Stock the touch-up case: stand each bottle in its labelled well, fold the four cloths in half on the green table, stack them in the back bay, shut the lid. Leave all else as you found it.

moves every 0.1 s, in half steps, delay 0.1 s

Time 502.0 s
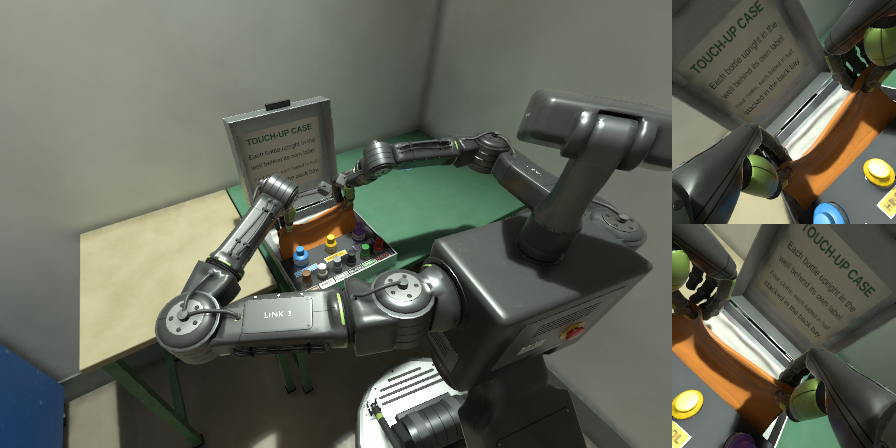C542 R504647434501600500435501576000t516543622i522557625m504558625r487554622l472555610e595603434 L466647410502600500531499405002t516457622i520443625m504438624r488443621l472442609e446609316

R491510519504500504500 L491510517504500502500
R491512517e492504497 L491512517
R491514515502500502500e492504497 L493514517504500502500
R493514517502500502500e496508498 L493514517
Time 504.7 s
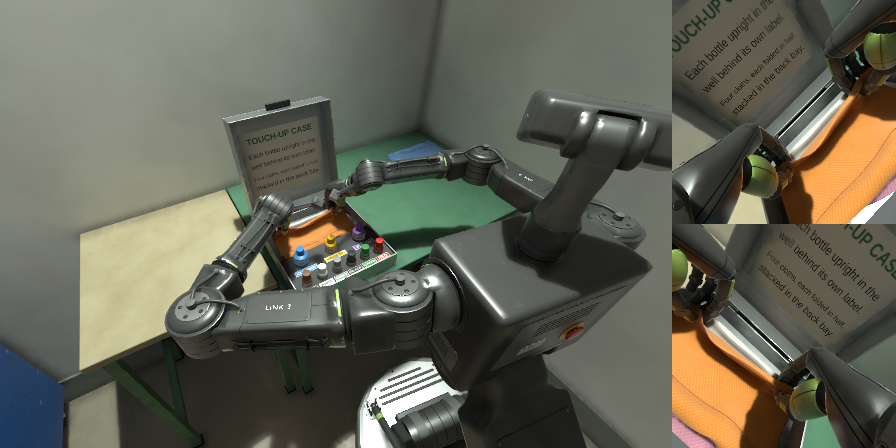C542 R497661445494600507435491576000t516543622i522557625m504558625r487554622l472555610e593612433 L460661421499600508530508405002t516457622i520443625m504438624r488443621l472442609e446614320

R498498504t499501500i499497499m500499500r500501500l500502500 L500496504506500502500t500498500
R500498504502500504500t499494501i499502500m500502500r500506500l500506500 L500496504506500502500i500503499
R498496504504500504500t499489502i500505500m500504500r500509500l500507500 L500496506504500502500t500501500i500501499r500499500l500498500
R498496504504500504500t499487502i500508501m500506500r500509500l500506500 L502496506504500502500t500509502i500496500m500498501r500495500l500494500
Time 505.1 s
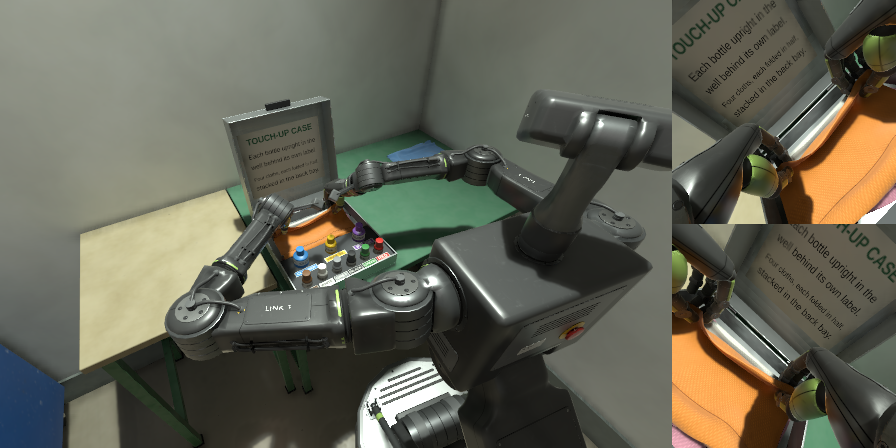C542 R496661446492599509435488575001t516542622i521557625m504558625r487555622l472557610e593612433 L459661422498599512530512405002t515457622i521443625m504438624r488443621l472442609e446614320

R498498504i500507501m500505501r500507500l500507500 L502496506504500502500t500513502i500493501m500497501r500492500l500492500
R498498504504500504500t500493501i500506501m500505501r500506500l500508500 L500496504504500502500t500514502i500491501m500496501r500491500l500491500
R498498504t500495500i500504500m500504500r500505500 L502496504504500502500t500510501i500493501m500496500r500493500l500493500
R498498502504500504500t500495500i500504500m500504500r500505500l501505500 L502496504504498502500t500507500i500495500m500496500r500495500l500495500
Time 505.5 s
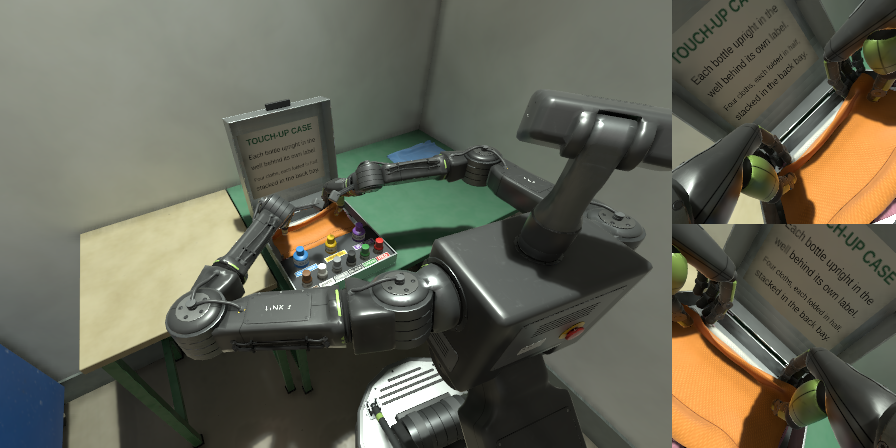C542 R495661447490599512435484575021t515529624i521565626m504565626r487565622l472566610e593613433 L459661424497599515530515406018t515469624i521437625m504435625r488436621l472434609e446614320

R498496502t500495500i500504500m500504500r500504500l501504500 L502496506504500502500t500505500i500495500m500496500r500496500l500496500
R498496504502500504500t500497500 L500496506504500502500r500497500l500497500
Rm500502500 L500496502
hold
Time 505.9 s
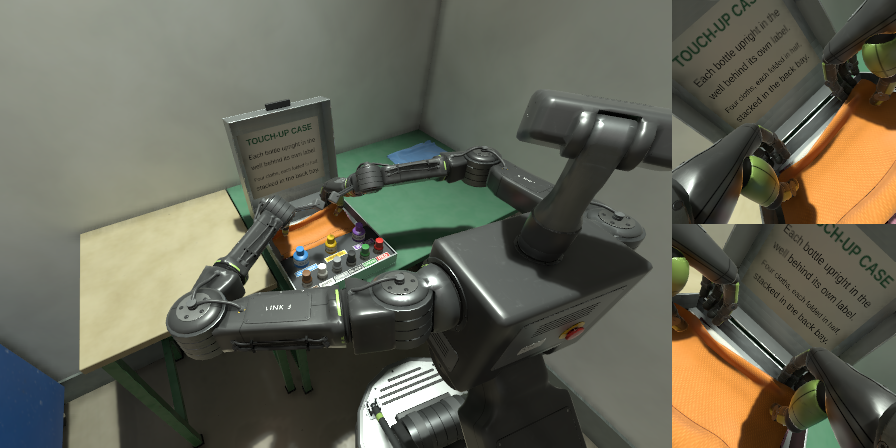C542 R494660448488598514436481574031t515524624i521570626m504570626r487570622l473572610e593613433 L459660425496598518530518406031t515476624i521430625m504430625r488430621l472428609e446615321

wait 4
L502498498
hold
hold
hold
R504486498 L504488500
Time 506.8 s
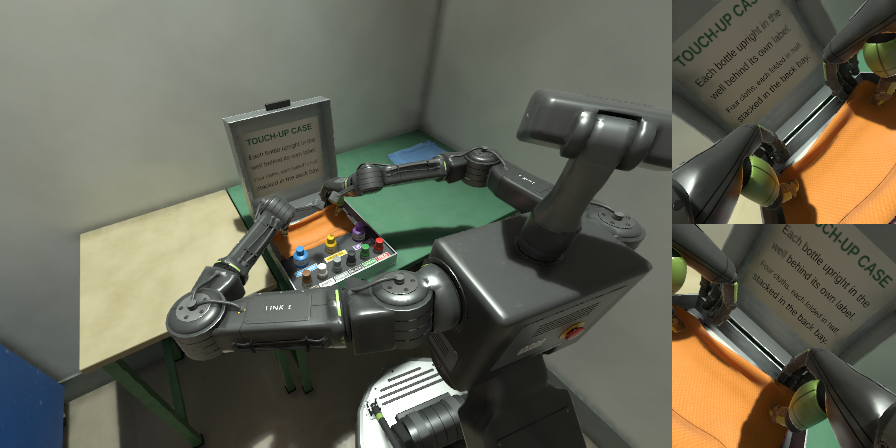C542 R494660448487598514436481574032t515523624i521570626m504570625r487571622l473572610e593613433 L459660425496598518530519406032t515476624i521429625m504430625r488429621l472427609e446615320

R504474496e498480500 L504480498
R506464496 L504474498
R510462495t500498500i500501500m500502500r500502500l500502500 L504472498t500499500r500502500l500502500
R518464497498500498500 L510478499502498502500t500495499i500503499m500501499
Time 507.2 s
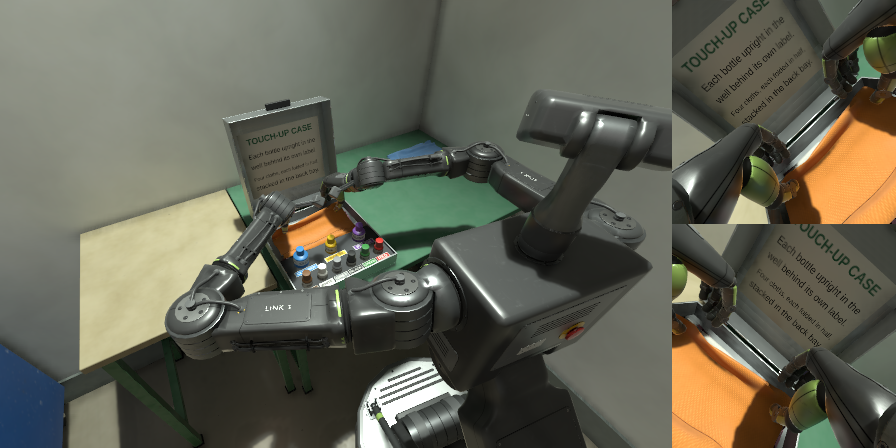C542 R495655448487598514436481574032t515523624i521570626m504570625r487571622l473572610e594610434 L459657425496598518530519406032t515476624i521429625m504430625r488429621l472427609e446614320

R526466502496500494500t500497500i500503500m500503500r500503500l500504500 L514488497502494502500t500496500i500505500m500504500r500504500l500504500
R534472503493500492500 L520496496502492502500i500502500m500501500e498494504
R537476505494500494500t500496500i500504500m500503500r500503500l500504500 L522500496502492502500t500498501i500502501m500503501r500504500l500505500
R538478505494500494500 L524502496502492502500t500497500i500504500m500505500r500504500
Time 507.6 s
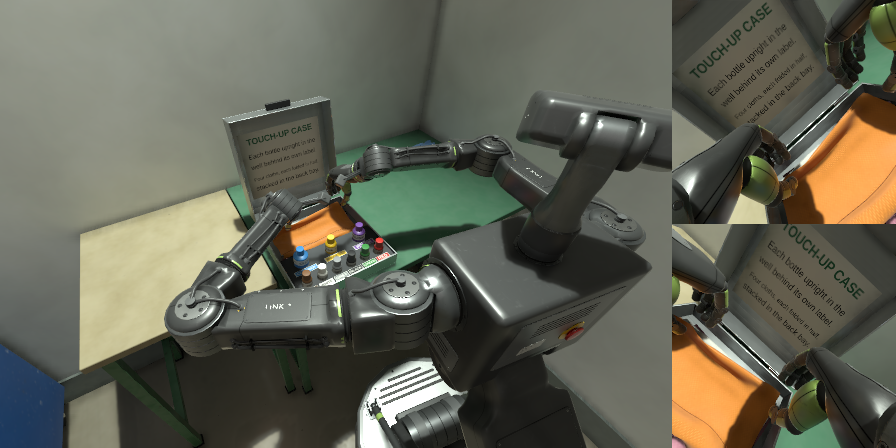C542 R500649448491599511435486575038t515521624i521573626m504573625r487574622l473576610e597606435 L462655425494598520534521408025t515473624i521433625m504432625r488433621l472431609e446613321

R538478505491500493500t500496500i500503500m500503500r500503500l500503500 L522506494500490502500t500499500i500501500m500501500r500505500l500504500
R537480505491500493500e521480506 L520506496500490502500t500494499i500504499m500502499l500503500
R533482506494500494500r500502500 L516506499502492502500t499500500i500501500
R527486506 L514510499t500496499i500503499m500502499
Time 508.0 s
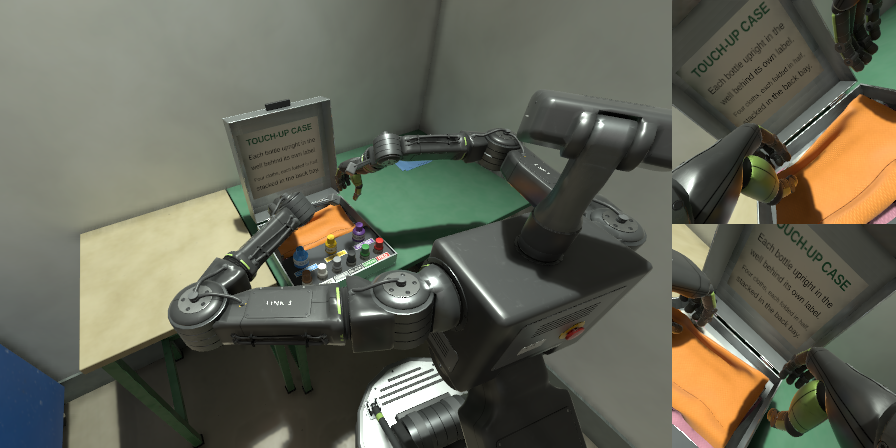C542 R508645449496600505435493576045t514517624i521576626m504576626r487577622l473579610e603603437 L466656424491598520540522411019t515469624i521436625m504435625r488438621l472436609e446614323

R522490504 L510514497t501494498i500504499m500503499
R518490503 L508512499t500501500i501500500m500499500
R516490505 L506514500t500498500i500501500m500499501r500502500l501502500
R514492503 L504514500t500495499i500502500m499500500
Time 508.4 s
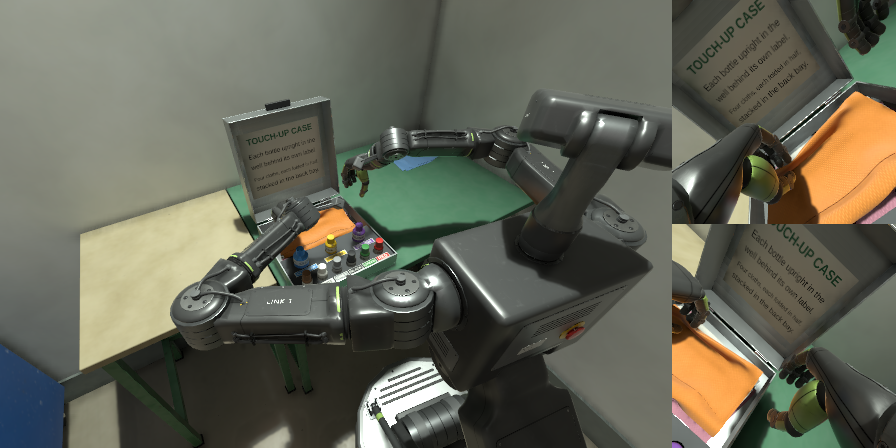C542 R513643450496600504435495576045t514516624i521576626m504577626r487578622l473580610e607602438 L468659424491597521541522412014t515466623i521438625m504436624r488438621l472436609e446615324

R514492503 L504514502t501492498i500504499m500502500
R514492503 L504514502t500502501i500500501m500503500r500499500l500499500
R514492503 L504514500i500497501m500499501r500501500l500501500
R510494501 L502506502t499507502r499500500l499500500
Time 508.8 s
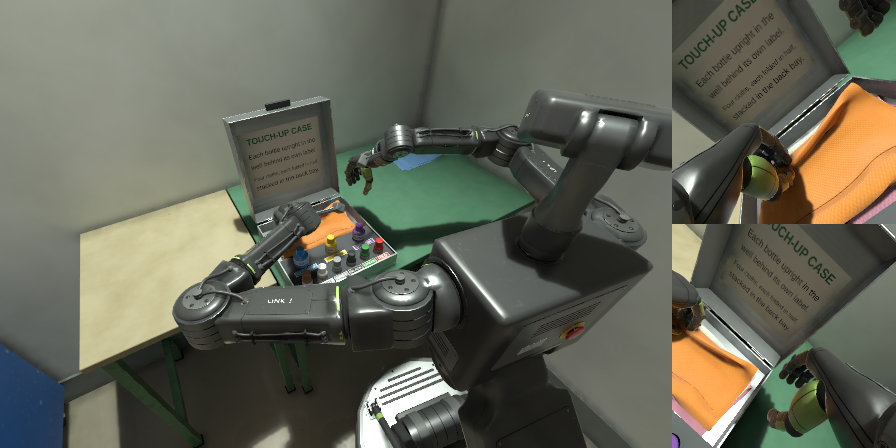C542 R515642451496600504435495576045t514516624i521576626m504577626r487578622l473580610e610601439 L468663424491597520541522411009t516463623i521440625m504438625r488440621l473438609e446616325

L500498504t499506501i500496500m500497500r500496500l500496500
R502498500 L498496506498500500500t500506500i500496500m500497500r500493500l500493500
L498496506t500507500i500494500m500496500r500492500l500492500
L500496504m500496500r500494500l500494500
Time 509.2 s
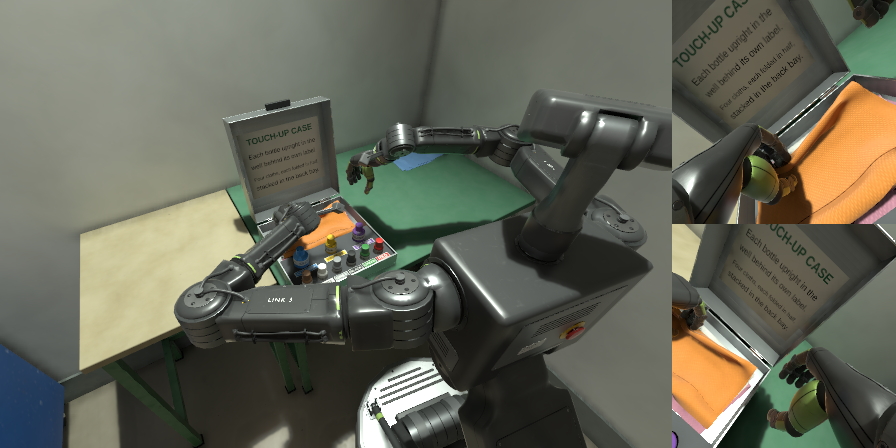C542 R516641452496600504435495576045t514516624i521576626m504577626r487578622l473580610e611601439 L468664425491598519541521411021t515471624i521435625m504434625r488435621l472433609e446616326

R504498500 L500496504t500506500i500495500m500495500r500494500l500494500
L500496504498500500500i500496500m500496500
L500496504t500506500i500495500m500495500r500495500l500495500
L500496504i500496500m500496500r500496500l500496500
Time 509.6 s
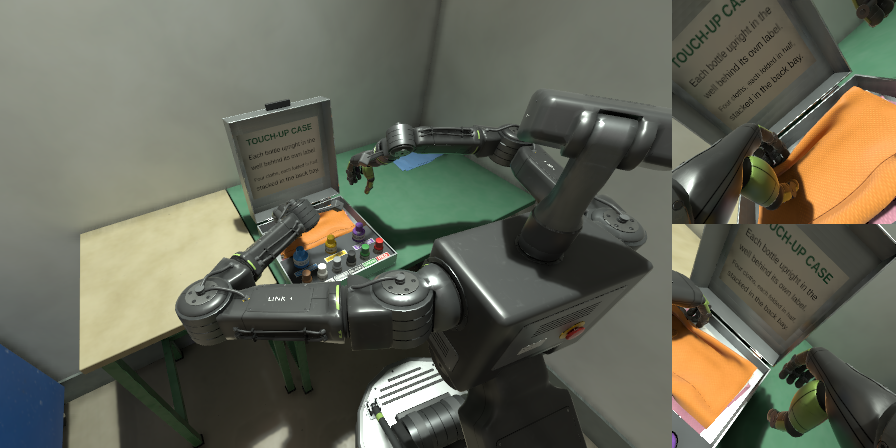C542 R516641452496600504435495576045t514516624i521576626m504577626r487578622l473580610e611601439 L467664426491598518541520411033t515477624i521429625m504429625r487428621l472427609e446616327

L500496504498500498500t500505500i500495500m500495500r500495500l500495500
L500496506t500504500i500496500m500496500r500496500l500496500
L498496504
L500496502
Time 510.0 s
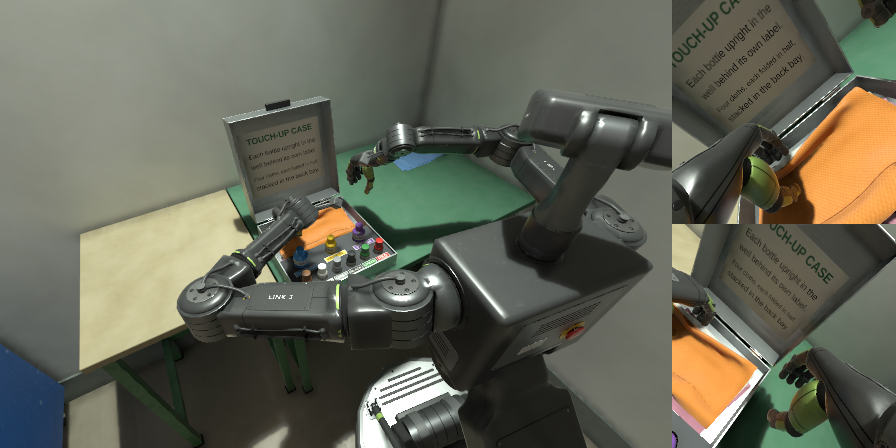C542 R516641452497600504435495576045t514516624i521576626m504577626r487578622l473580610e611601439 L467664428492598517541519411044t515482624i521424625m504423625r487423621l472421609e446616329

hold
hold
hold
R506498502 L502486500
R508498503 L502476498
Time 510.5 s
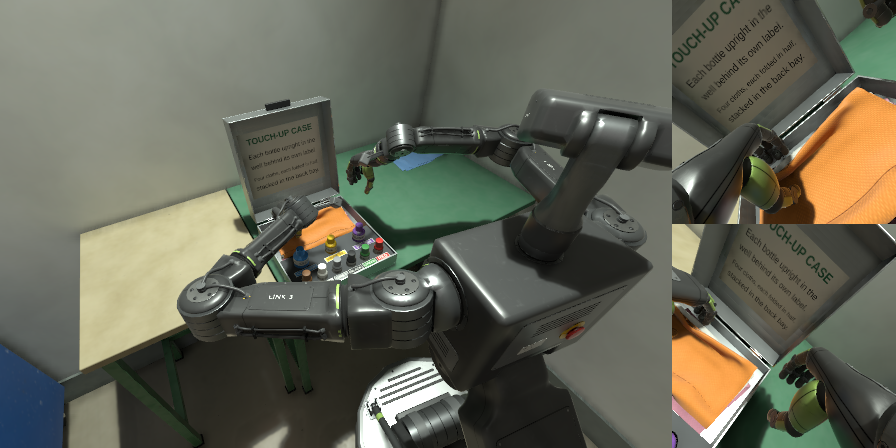C542 R516641452497600504435495576045t514516624i521576626m504577626r487578622l473580610e611601439 L466663428492598517541519411045t515483624i521423625m504423625r487423621l472421609e446616329

R510498503 L504470498
R510498501 L504470498
R510498503 L506468500
R513498507 L510468501498500500500
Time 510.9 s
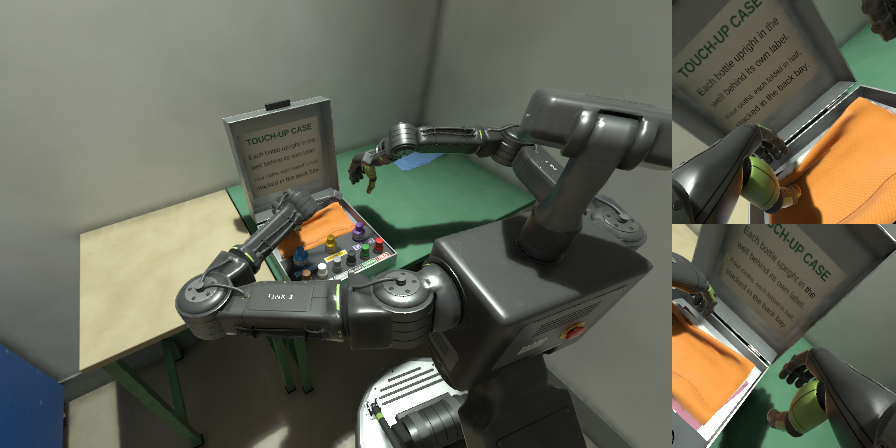C542 R518641453496600504435495576045t514516624i521576626m504577626r487578622l473580610e613601439 L467657428492598518541519411045t515483624i521423625m504423625r487423621l472421609e446615329

R517498509 L522468502494500498500
R521498508 L534464503492500497500
R525496510 L546460504490500495500
R527496516 L553458508487500493500
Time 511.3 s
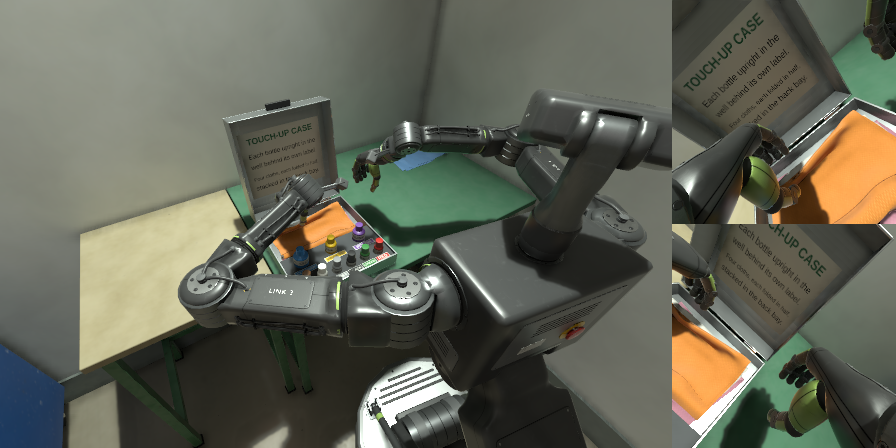C542 R521641455496600504435495576045t514516624i521576626m504577626r487578622l473580610e616602440 L472650429494599513541514410045t515483624i521423625m504423625r487422621l472420609e446613333

R534498522 L557464514488500495500
R542500527i500501500m500501500e536496503 L562472521490500497500t500501500i500499500r500499500l500499500
R551500534 L569480533
R555498542e528500502 L571486543m500499500e528490578
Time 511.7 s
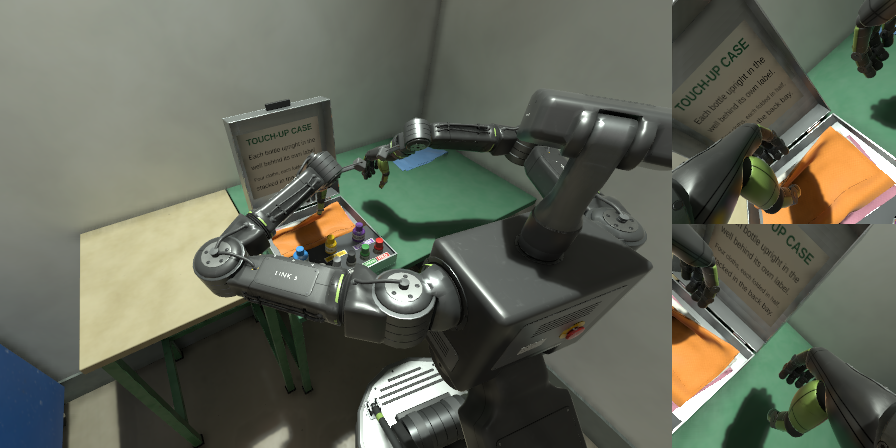C542 R529642460497600504435495576046t514516624i521577626m504577626r487578622l473580610e623602441 L485643432497600505542505409046t515484624i521423625m504423625r487422621l472420609e449611346

R560498546 L574494547e532490580
R564498547r500501500l500501500 L574496547500500500500t500501500i500499500r500499500l500499500
R564498547 L576496548m500499500
R562500547t501499500i500501500m500501500 L576500550t500501500i500499500r500499500
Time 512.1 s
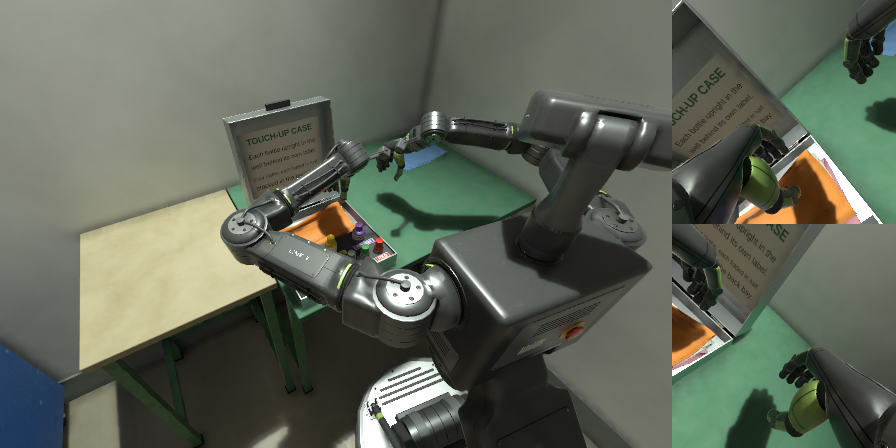C542 R542642471496600504435495576046t514516624i521577626m504578626r487578622l473580610e635603441 L501642443498600504542505409047t515484624i521422625m504422625r487421621l472419609e456609364

R560500550502500500500 L572500551
R556502552r500501500 L568500553t500501500i500499500m500499500r500499500l500499500
R548502556t500499500 L563500559e557494560
R539504563500502500500 L553504566502504498500e556496554
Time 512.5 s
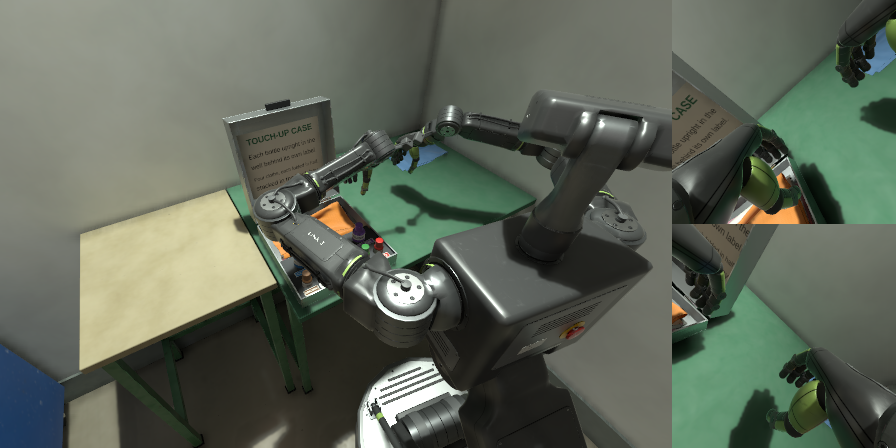C542 R555642482496600504435495576048t515516624i521578626m504578626r487579622l473580610e645605439 L516643455497600504542505409049t515485624i521421625m504421625r487420621l472418609e468609380

R528508572502504498500 L540508573502510496500e549504542
R514512579502508496500 L526512578502514494500e545508535
R500512582502508496500 L512512581502516494500
R490512579502508496500 L502512580502516494500
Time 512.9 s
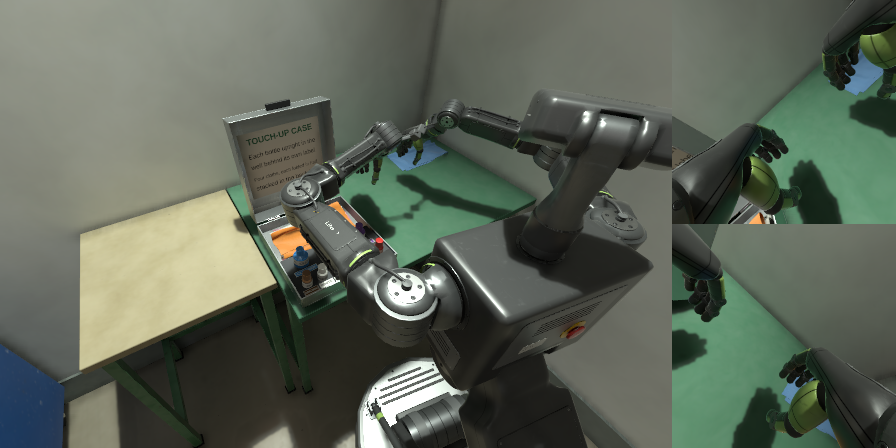C542 R560645499498600504438496578049t515515624i521578626m504578626r487579622l473580610e644606439 L525645472501600504535504406050t515485624i521421625m504421625r487420621l472418609e480609389

R488512573504508496500 L498512574504516494500
R489510563504506496500 L497512564504514496500
R490506547504506498500 L498510546502510496500
R492502531 L498504532502506498500
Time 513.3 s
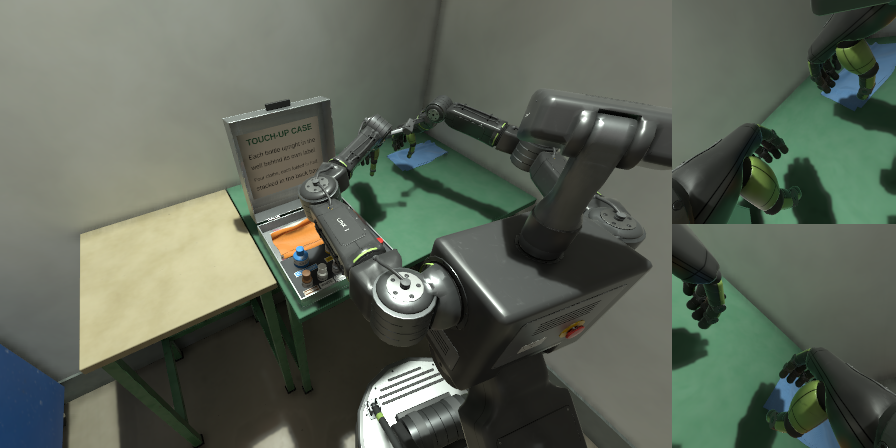C542 R559648515502600505441497581049t515515624i521578626m504579626r487579622l473580610e630607441 L525648488505600504525503403050t515485624i521421625m504421625r487420621l472418609e490610395

R495500514 L497500514
L498498502
L496498498502500500500
hold
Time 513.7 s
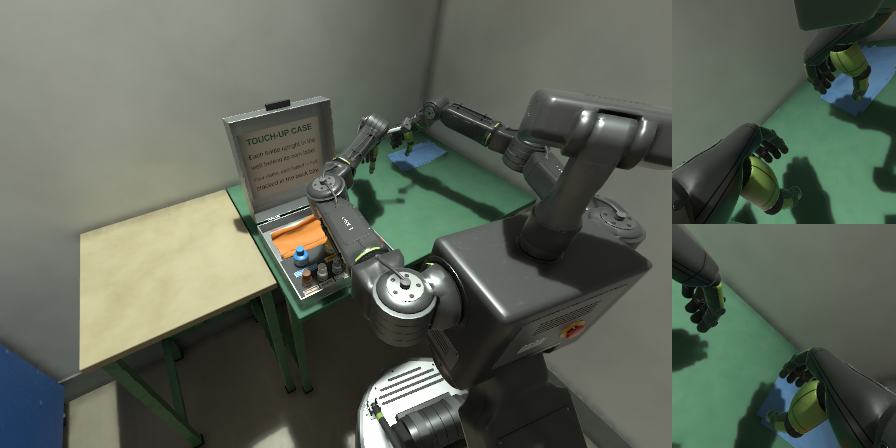C542 R558648518502600506442496582049t515515624i521578626m504579626r487579622l473580610e624608441 L525649491505600504523503403050t515485624i521421625m504421625r487420621l472418609e494611397

hold
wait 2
R498498494 L498498496
hold
hold
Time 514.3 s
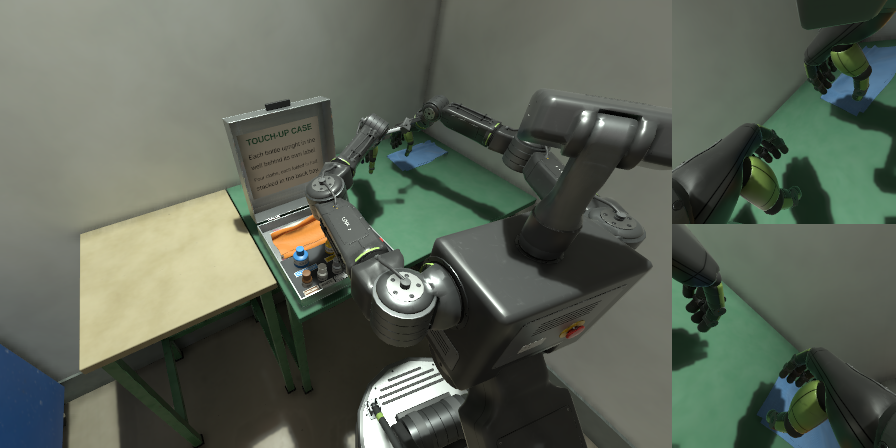C542 R558648518502600506442496582049t515515624i521578626m504579626r487579622l473580610e624608441 L525649492505600505523503403050t515485624i521421625m504421625r487420621l472418609e494611397

hold
B503498499
B512493494
R500498500 B523485488
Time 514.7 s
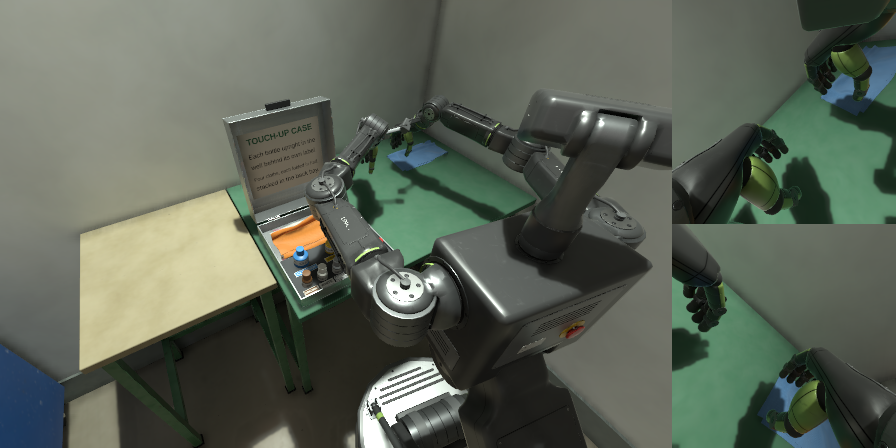C542 R558648518502600506443496582049t515515624i521578626m504579626r487579622l473580610e625608442 L525649492505600505523504403050t515485624i521421625m504421625r487420621l472418609e494611397

B534478483
R505506508498500500500 B542472479
B546469477
L502496498 B546469477
